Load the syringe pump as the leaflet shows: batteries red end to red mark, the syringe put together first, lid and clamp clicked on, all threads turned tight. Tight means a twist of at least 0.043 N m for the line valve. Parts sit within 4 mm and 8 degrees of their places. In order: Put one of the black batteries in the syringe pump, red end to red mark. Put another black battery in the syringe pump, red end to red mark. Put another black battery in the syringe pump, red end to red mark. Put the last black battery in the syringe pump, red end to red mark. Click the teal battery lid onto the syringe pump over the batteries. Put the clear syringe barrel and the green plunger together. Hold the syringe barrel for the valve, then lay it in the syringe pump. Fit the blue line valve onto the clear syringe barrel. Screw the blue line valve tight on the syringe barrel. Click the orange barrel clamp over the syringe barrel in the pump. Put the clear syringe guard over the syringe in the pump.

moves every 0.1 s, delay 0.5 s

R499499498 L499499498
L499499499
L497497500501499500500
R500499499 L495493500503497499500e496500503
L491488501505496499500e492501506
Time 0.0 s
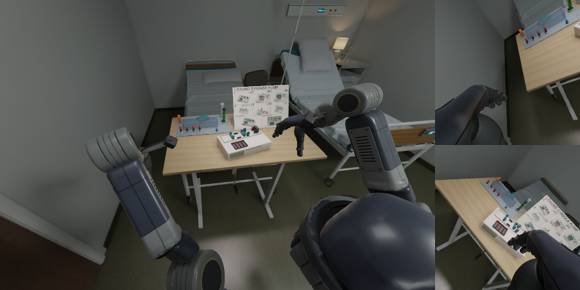C541 R561589353500600500456500590096t515488623i521606624m504606625r487607622l472604602e604591285 L442600327500600500544500410096t515512623i521394624m504394625r487393622l472396602e487602262 E474540

L487483503507495499500e489500509
L484478503509493498500e486500511
L482474503511491498500e483500512
L479470503513490498500e480500513
L476466502514490498500e476499514
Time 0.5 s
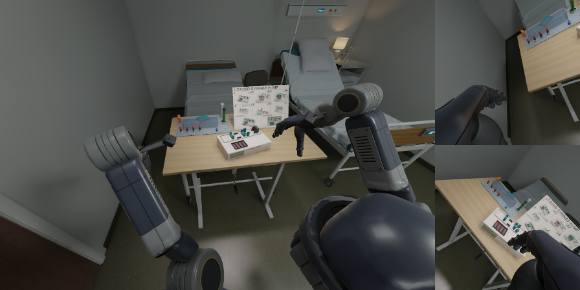C541 R561589353500600500456500590096t515488623i521606624m504606625r487607622l472604602e604591285 L440598328501600503546502411096t515512623i521394624m504394625r487393622l472396602e485602264 E474540

L475463500516490498500e472499515
L474461497517489498500e469500514
L474459495518489498500e465500513
L475456493518490499500e461497513
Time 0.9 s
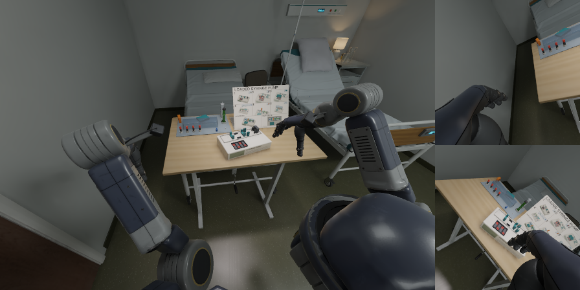C541 R561589353500600500456500590096t515488623i521606624m504606625r487607622l472604602e604591285 L432586331502598520558515420096t515512623i521394624m504394625r487393622l472396602e478602269 E474540

L476457490518491500500e458498510
L478458488519491500500e455499507
L482460486518492501500e453499504
L485463485517493502500e452498501
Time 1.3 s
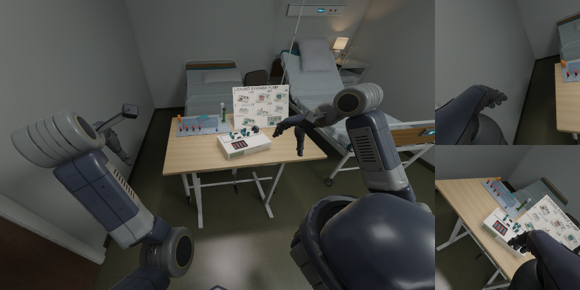C541 R561589353500600500456500590096t515488623i521606624m504606625r487607622l472604602e605591285 L422571331500592540569529434096t515512623i521394624m504394625r487393622l472396602e464601275 E474540

L488468484516494502500e449498496
L491474484514496503500e447498491
L494480485512497503500e447497486
L496486487510498503500e448496482
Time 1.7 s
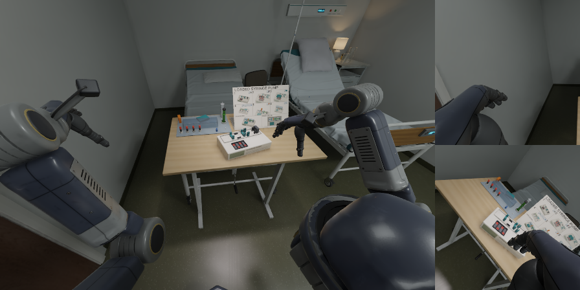C541 R561589353500600500456500590096t515488623i521606624m504606625r487607622l472604602e605591285 L413552328492577563577545454096t515512623i521394624m504394625r487393622l472396602e445600279 E474540

L497492489507499504500e449495478
L499497491504501506500e451493474
L501500494501503508500e453490471
L502503497498505510500e455487468
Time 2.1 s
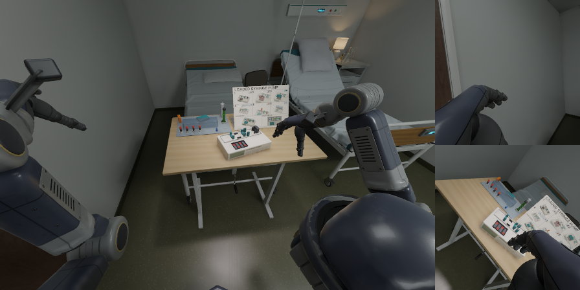C541 R561589353500600500456500590096t515488623i521606624m504606625r487607622l472604602e605591285 L408538323483561578577557472096t515512623i521394624m504394625r487393622l472396602e422599276 E474540

L502507500494507512500e458484466
L502511502491508514500e461482463
L501516502489508514500e465479461
L500522501487509512500e470477459
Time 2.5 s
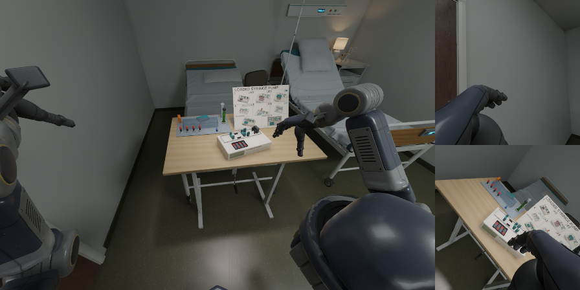C541 R561589353500600500456500590096t515488623i521606624m504606625r487607622l472604602e605591285 L407535319478552583571566477096t515512623i521394624m504394625r487393622l472396602e401595265 E474540

L498527499485508510500e473477458
L495530497484507508500e478478459
L492533494484506506500e483479459
L490535492484505503500e487482461
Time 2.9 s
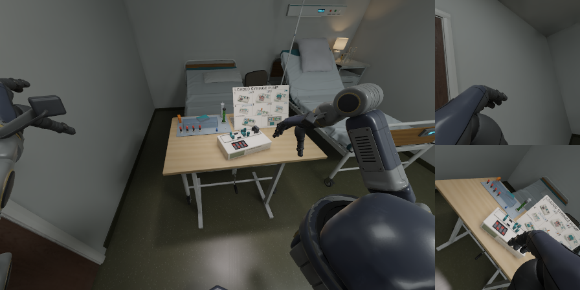C541 R561589353500600500456500590096t515488623i521606624m504606625r487607622l472604602e605591285 L408539320476556579556575464096t515512623i521394624m504394625r487393622l472396602e384587249 E474540

L489534489485504501500e491483463
L489532487486502499500e493482466
L489530486488501498500e496484469
L490527486490501498500e499489474
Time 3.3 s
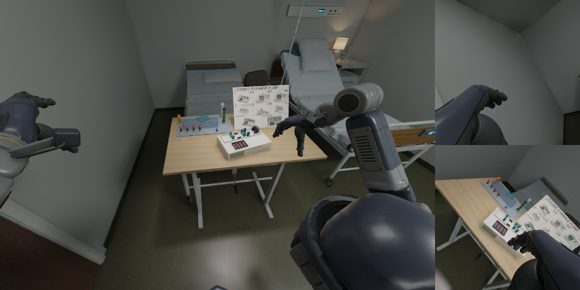C541 R561589354500600500456500590096t515488623i521606624m504606625r487607622l472604602e605591285 L407553320475570567541571442096t515512623i521394624m504394625r487393622l472396602e374577231 E474540

L492522487491500498500e499489479
L493518488492500497500e500489482
L494514490494500497500e501493486
L496510492496499498500e500497491
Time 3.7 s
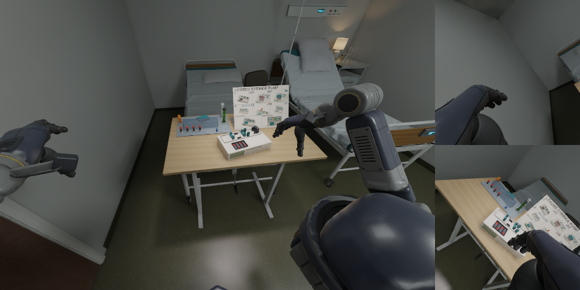C541 R561589354500600500456500590096t515488623i521606624m504606625r487607622l472604602e605591285 L402570314478584550537555425096t515512623i521394624m504394625r487393622l472396602e371570216 E474540

L498505495e500497495
hold
hold
hold
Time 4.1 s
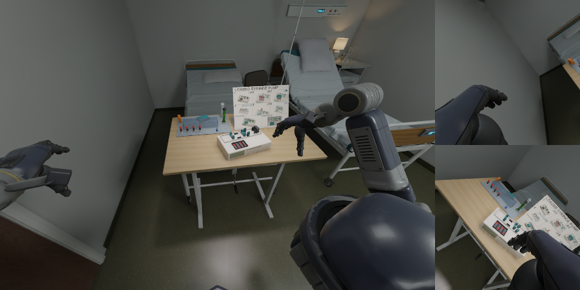C541 R561589354500600500456500590096t515488623i521606624m504606625r487607622l472604602e605591286 L399578310481589540539545419096t515512623i521394624m504394625r487393622l472396602e371566207 E474540

hold
hold
hold
L500499498
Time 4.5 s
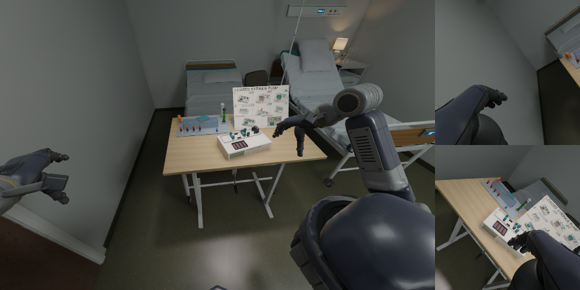C541 R561589354500600500456500590096t515488623i521606624m504606625r487607622l472604602e605592285 L398581308481591538540542419096t515512623i521394624m504394625r487393622l472396602e371566206 E474540

L500499497
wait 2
L500499499
hold
B504500496
B511501490
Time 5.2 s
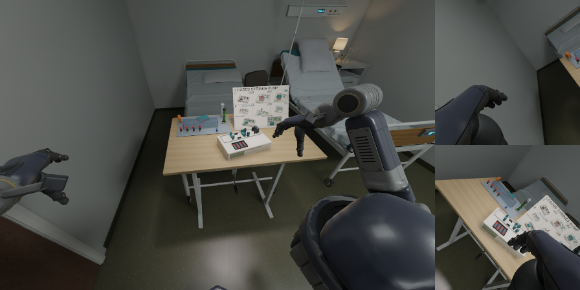C541 R561589354500600500456500590096t515488623i521606624m504606625r487607622l472604602e605592285 L398580308481591538540542419096t515512623i521394624m504394625r487393622l472396602e371566206 E474540

B520501482
B528501475
B535501468
B542501462
B547501457
B551501454
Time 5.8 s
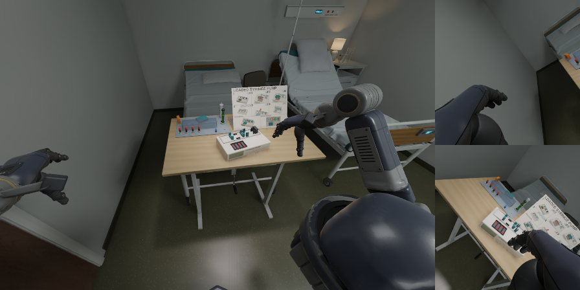C541 R561589354500600500456500590096t515488623i521606624m504606625r487607622l472604602e604592287 L398580308481590539540543419096t515512623i521394624m504394625r487393622l472396602e370566208 E474540

B555501450
B558501448
B559501446
B559501446
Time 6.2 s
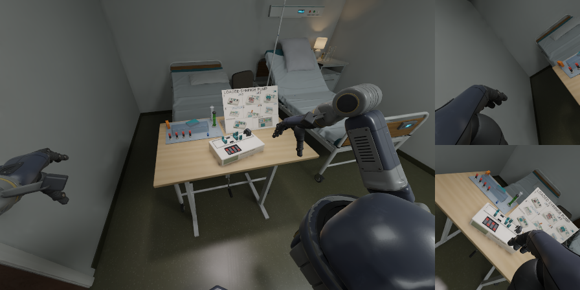C541 R561589354500600500456500590096t515488623i521606624m504606625r487607622l472604602e605592287 L398580308481590538540543419096t515512623i521394624m504394625r487393622l472396602e369566211 E474540

B558501447
B556501449
B552501452
B548501456
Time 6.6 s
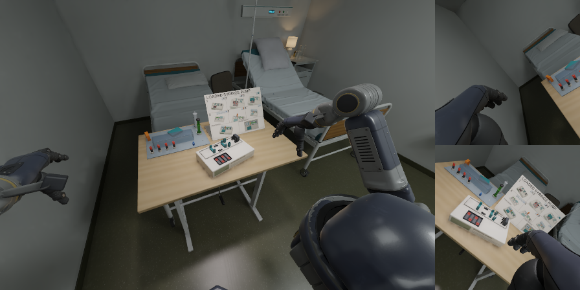C541 R561589354500600500456500590096t515488623i521606624m504606625r487607622l472604602e605592287 L398580308481591538540542419096t515512623i521394624m504394625r487393622l472396602e369566212 E474540

B543501461
B537501466
B530501472
B523501479
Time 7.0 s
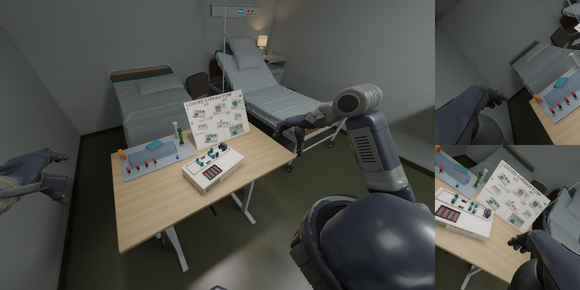C541 R562589353500600500456500590096t515488623i521606624m504606625r487607622l472604602e605592285 L398580308481591538540542419096t515512623i521394624m504394625r487393622l472396602e370565210 E474540

B515501487
B506500494
hold
hold
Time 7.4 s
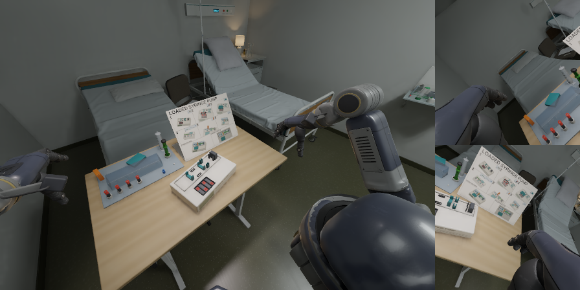C541 R562589353500600500456500590096t515488623i521606624m504606625r487607622l472604602e605592285 L398580307481591538540542419096t515512623i521394624m504394625r487393622l472396602e371565207 E474540

hold
hold
hold
hold
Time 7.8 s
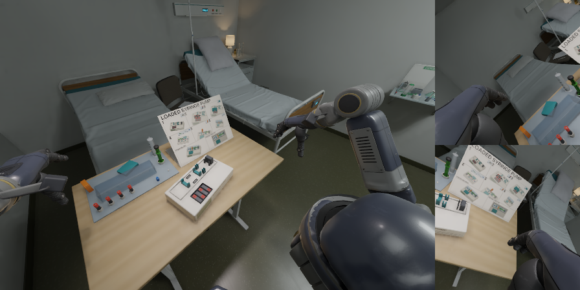C541 R562589353500600500456500590096t515488623i521606624m504606625r487607622l472604602e605592284 L398580307481591538540542419096t515512623i521394624m504394625r487393622l472396602e371565205 E474540

hold
hold
R500499498
Li501500500r500505501
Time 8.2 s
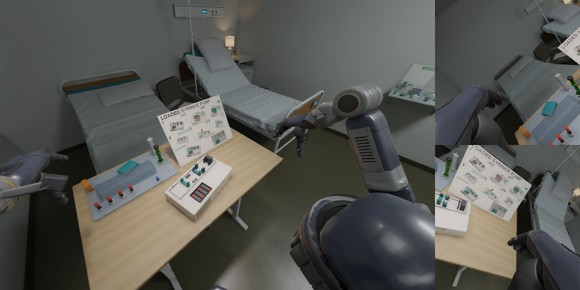C541 R561589354500600500456500590096t515488623i521606624m504606625r487607622l472604602e605592286 L398580308481591538540542419096t515512623i521394624m504394625r487393622l472396602e371566206 E474540

Lm501500500r500528499l501515506
Li502500500m502500500r501560477l505546502
L500500499r502558452l507563477
Lr505532448l506546454
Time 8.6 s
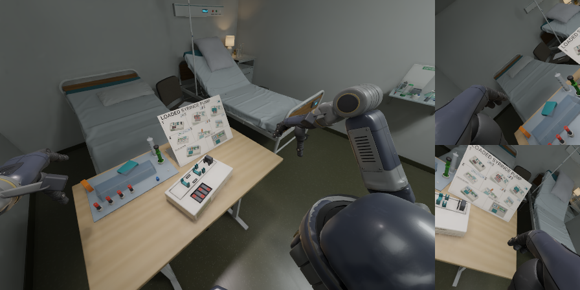C541 R561589354500600500456500590096t515488623i521606624m504606625r487607622l472604602e605592286 L398580308481591538540543419096t515512623i521394624m504394625r487393622l472396602e371566206 E474540

Lr502507469l504517459
Lr500500493l501500479
Lr500500498l501499496
L500502501500501501500t500494501i500510501m500507500r500499498l500499497
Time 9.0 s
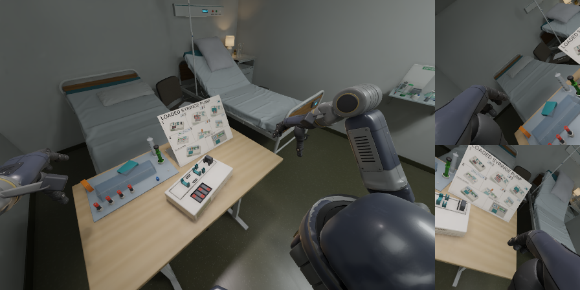C541 R561589354500600500456500590096t515488623i521606624m504606625r487607622l472604602e605591285 L398580308481591538540542419096t515512623i523395624m505394625r486443610l473430608e371566206 E474540

L500507504498502504500t500488501i500515501m500512500
L501515509496503507500t500487501i501513500m500512500
L501522515495505510500t500487500i501511500m500512500
L502528519494507512500t500488500i500512500m500512500
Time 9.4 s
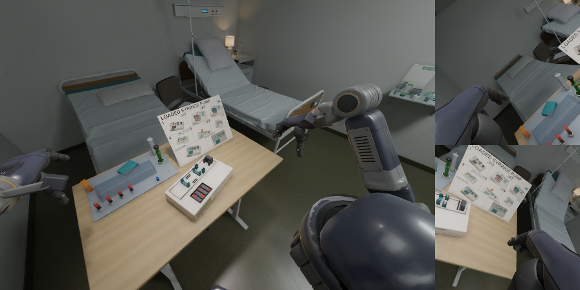C541 R561589354500600500456500590096t515488623i521606624m504606625r487607622l472604602e605592286 L398580308481591538540542419096t515512623i523394624m506394625r490460569l479462561e371566206 E474540

L502531521494508514500t500487500i500512500m500512500e500500523
L502533522493508515500t500488500i500512500m500512500e501499527
L501533522493508515500t500489500i500505500m500511500e503501529
L502534522493508515500t500497500i500504500m500505500e504502530
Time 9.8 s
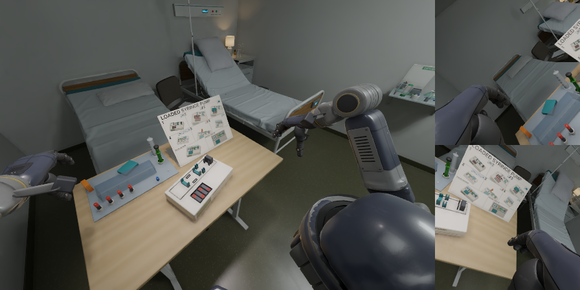C541 R561589354500600500456500590096t515488623i521606624m504606625r487607622l472604602e605592286 L398585311476590535533542416077t515499624i524410625m506406625r490459566l478461559e371566211 E474540

L502534522493508515500t500498500m500504500
L501533522493508515500t500499500i500502500
L501534521493508515500t501483496i499509498m500509497r500500498l501500499
L501534521493508515500t500497500i500502500m500502500r500501500l501500500e509506529
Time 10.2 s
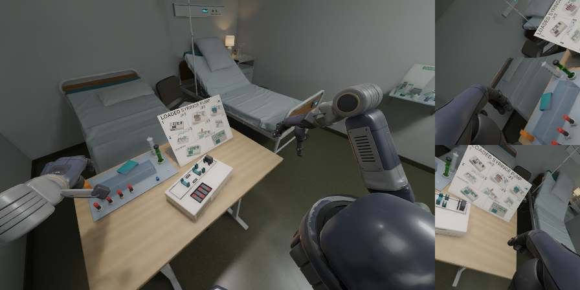C541 R561589354500600500456500590096t515488623i521606624m504606625r487607622l472604602e605591285 L398599321461587529515537408046t515484624i524425625m506422625r490459566l478461559e371566222 E474540

L501534521493507514500t500502501i500498501m500498501e511506530
L502534521493508514500r500500501l500500501e513507530
L501534521493508515500i500498500e515508530
L501532520494508514500t500501500e516509528
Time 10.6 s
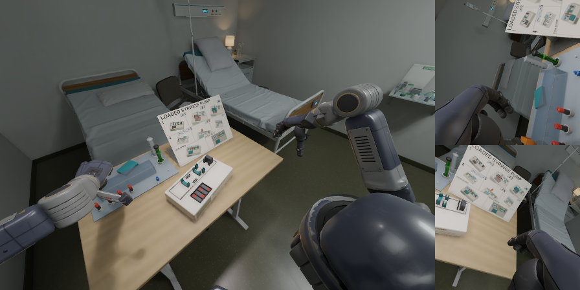C541 R561589354500600500456500590096t515488623i521606624m504606625r487607622l472604602e605591285 L398614331445579526496528404038t515480624i524428625m506428625r490459566l478461559e374569235 E474540

L501528517495507512500
L500522514496505510500
L500515509497504507500
L500509504498502504500
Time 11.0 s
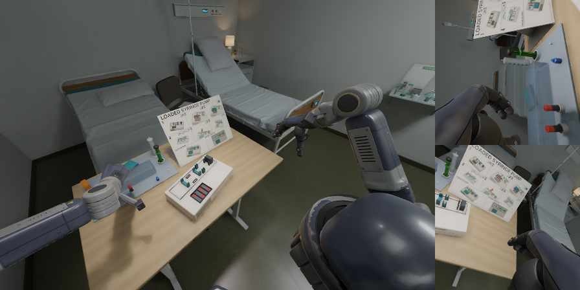C541 R561589353500600500456500590096t515488623i521606624m504606625r487607622l472604602e605591285 L398629341431568525479514403036t515478625i524428626m506428626r490460566l479461559e379571248 E474540

hold
L500500499
hold
hold
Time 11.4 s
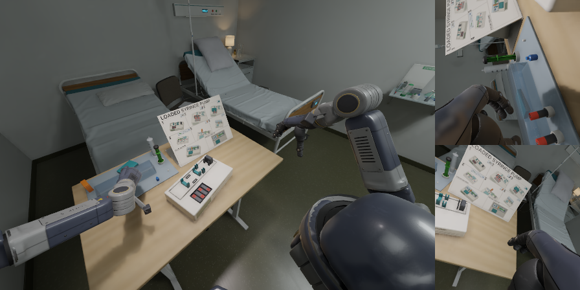C541 R561589353500600500456500590096t515488623i521606624m504606625r487607622l472604602e605592285 L398640349422557526469502405036t515479625i524428625m506427626r490460566l479461560e385575256 E474540

L499511499500501499500t500494500i500505500m500506500
L499522500
L499524499t500494500i500505500m500506500e506512504
L499518499t500495500i500505500m500506500e505510503
L500510499t500495500i500505500m500506500e503505502
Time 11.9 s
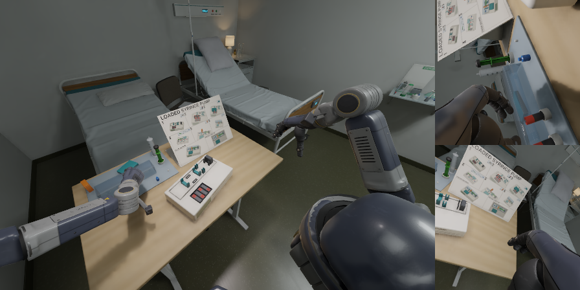C541 R561589353500600500456500590096t515488623i521606624m504606625r487607622l472604602e605592285 L398642349421556526468500405036t515479625i524428625m506427626r490460566l479461560e385576257 E474540

Lt500495500i500505500m500506500e501503500
Lt500495500i500505500m500506500
Lt500495500i500505500m501506500
Lt500497500i500505500m500506500
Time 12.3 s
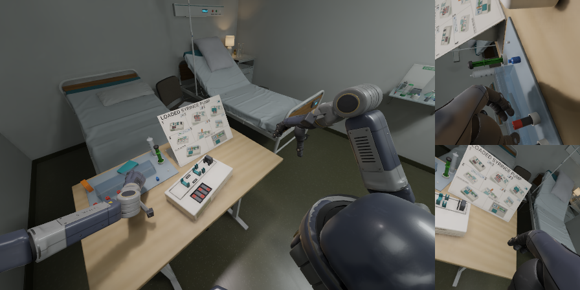C541 R561589353500600500456500590096t515488623i521606624m504606625r487607622l472604602e605592285 L397650350422556527468500405024t515472625i524433625m506434626r490460566l479461560e387581257 E474540

Lt500500499i500506500m500501499
Lt500494498i500502499m500503498
Lt501487496i499502498m500504497r500500497l500500498
Lt501483495i499504498m500507497
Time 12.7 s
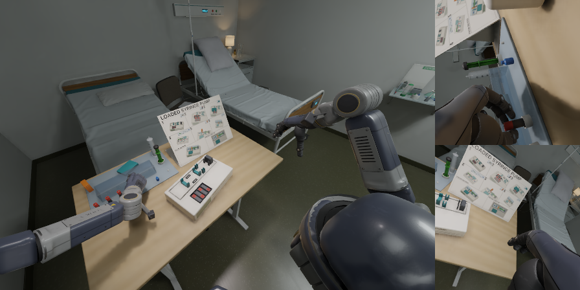C541 R561589353500600500456500590096t515488623i521606624m504606625r487607622l472604602e605592285 L397652350422556527468500405012t515467625i524440626m506441626r490460566l479461560e387582257 E474540

Li499506498r500500497l501500497
Lt501486496r500500497
L499498499l501499498
L499489499r500500497l500500498
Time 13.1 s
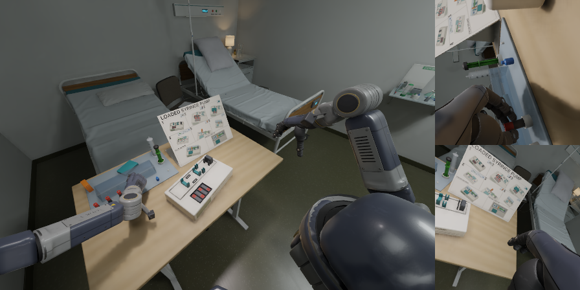C541 R561589353500600500456500590096t515488623i521606624m504606625r487607622l472604602e605592285 L397652350422556527467500405010t515467625i524443626m506443626r490460566l479461560e387582257 E474540

L501479498500500499500
L507473497498500496500r499500497l500500498
L515470496496501492500e495473501
L526471494493503486500r500499497l500499498
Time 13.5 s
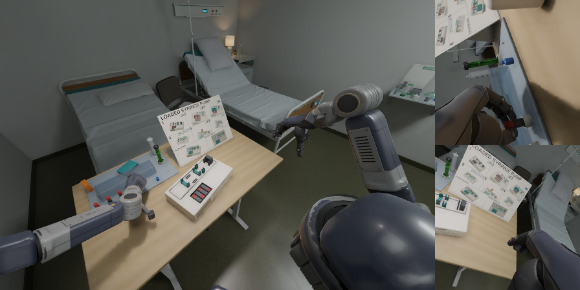C541 R561589353500600500456500590096t515488623i521606624m504606625r487607622l472604602e605592285 L397652350422556527468500405008t516465624i524442625m507443626r491460562l479461556e387582257 E474540

L537474492490504481500
L542478491489504478500
L542483492488504477500r499499499l500499499
L541489492488504478500
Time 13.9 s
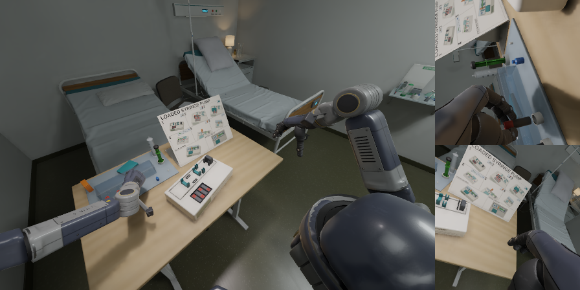C541 R561589353500600500456500590096t515488623i521606624m504606625r487607622l472604602e605592285 L401641349426562526467499406008t516465625i524442625m507443626r490460559l479460554e385574257 E474540

L542493492489504478500e503496505
L541496491489503477500r500498499l500499499
L541496492488503477500
L541499491488504478500
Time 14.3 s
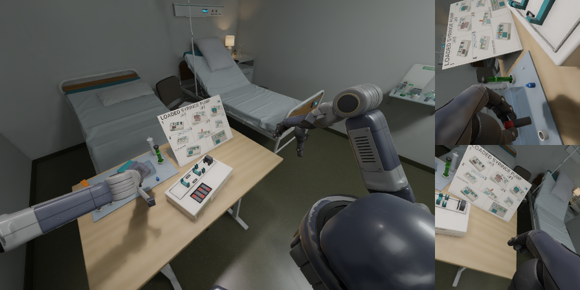C541 R561589353500600500456500590096t515488623i521606624m504606625r487607622l472604602e605592285 L419633346450585518460496408008t516465625i524442625m507443626r490459557l478459552e384564257 E474540

L541501491489504478500
L541504492489504477500e508526506
L541507492489504477500
L540510492489504478500
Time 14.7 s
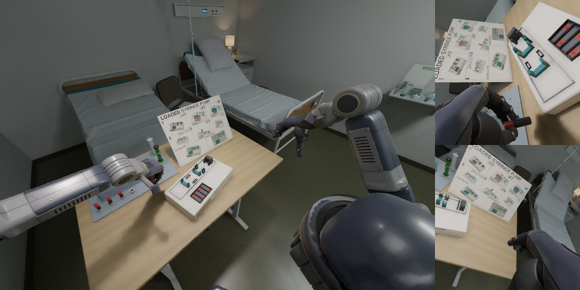C541 R561589353500600500456500590096t515488623i521606624m504606625r487607622l472604602e605592285 L436631343477597506454495411008t516465625i524442625m507443626r490457556l478458551e385565259 E474540

L538512492489504479500
L530511493491503484500
L520508495495502489500
L510504497498500494500
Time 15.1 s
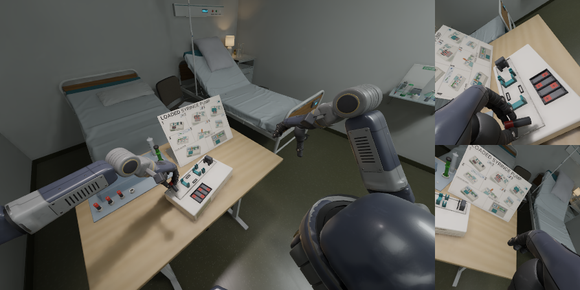C541 R561589353500600500456500590096t515488623i521606624m504606625r487607622l472604602e605592285 L456632339510599489447496415008t516465625i524442625m507443626r490457556l478458551e389576261 E474540

hold
L500499498500500500500
Lt502487496
L499500499
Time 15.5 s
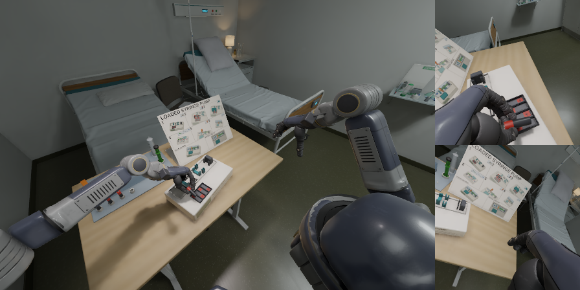C541 R561589353500600500456500590096t515488623i521606624m504606625r487607622l472604602e605592285 L471637336535590474442499418008t516465625i524442625m507443626r490457556l478458551e395588263 E474540

L498505499504497504500e496494499
L498510498507494508500
L498511497506495506500
L499511497
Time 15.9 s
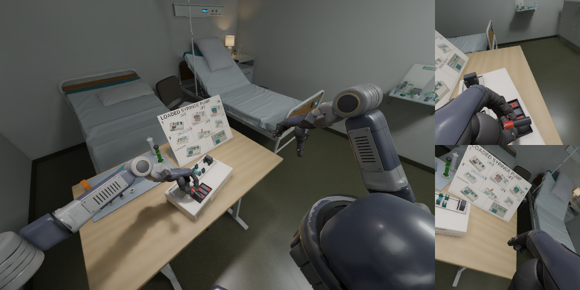C541 R561589353500600500456500590096t515488623i521606624m504606625r487607622l472604602e605592285 L473637336538589473442500419008t516465625i524442625m507443626r490457556l478458551e396589263 E474540

L501507497i498507498m499507497
L503503497
L503501497500500501500
hold
